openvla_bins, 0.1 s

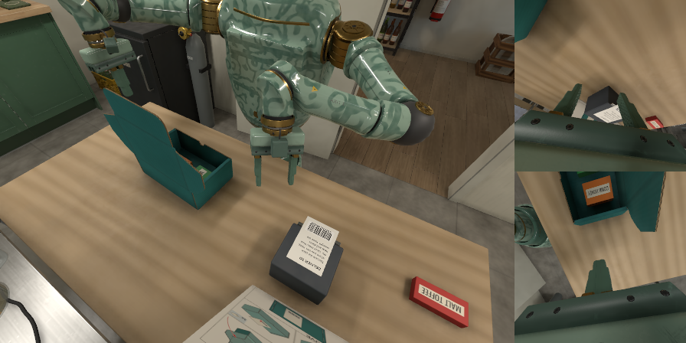R -370 -228 662, 8 72 69, -59 60 -55, 0. L 41 19 550, -1 88 47, 100 -3 8, 66. Base. Camera 550, 2 -67 -74

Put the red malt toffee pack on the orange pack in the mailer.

128 128 128 128 128 128 1 144 134 124 128 121 119 152 128 128 128
